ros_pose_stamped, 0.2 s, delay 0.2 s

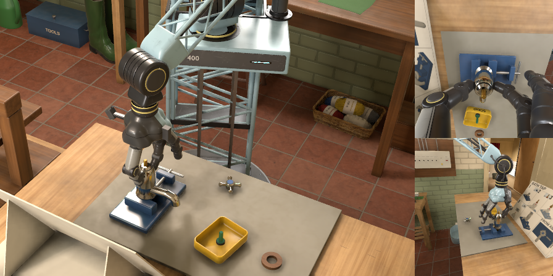R 696 -128 129, 0 0 -100, -90 44 0, 39, tips 0 -32 175, 30 94 176, 0 30 178, -30 95 176. Base. Camera 1825 44 1144, -78 -2 -63, -6 100 4
pose: {position: {x: 0.6959, y: -0.1284, z: 0.1287}, orientation: {x: -0.531, y: 0.847, z: -0.001, w: 0.002}}
gripper: {position: 0.0387}
thumb: {thumb_x: 0.0000, thumb_y: -0.0322, thumb_z: 0.1753}
index: {index_x: 0.0303, index_y: 0.0942, index_z: 0.1764}
middle: {middle_x: 0.0000, middle_y: 0.0298, middle_z: 0.1777}
ring: {ring_x: -0.0303, ring_y: 0.0946, ring_z: 0.1765}
base: {forward: 0.0000, left: 0.0000, turn_left: 0.000}

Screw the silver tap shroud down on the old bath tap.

pose: {position: {x: 0.6954, y: -0.1295, z: 0.1276}, orientation: {x: -0.429, y: 0.903, z: -0.001, w: 0.003}}
gripper: {position: 0.0229}
thumb: {thumb_x: 0.0000, thumb_y: -0.0143, thumb_z: 0.1694}
index: {index_x: 0.0303, index_y: 0.0952, index_z: 0.1764}
middle: {middle_x: 0.0000, middle_y: 0.0021, middle_z: 0.1679}
ring: {ring_x: -0.0303, ring_y: 0.0945, ring_z: 0.1765}
base: {forward: -0.0002, left: 0.0000, turn_left: 0.000}
